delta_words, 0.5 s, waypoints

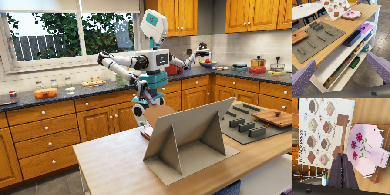R 19 367 1125, 44 42 -79, -20 91 37, 3. L 510 222 1886, -25 50 -83, -95 3 31, 128. Base. Camera 535, -2 28 96, 100 6 0

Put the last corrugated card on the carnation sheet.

R right 1 down 17 tipaway 0 open 16 L right 0 B500500500
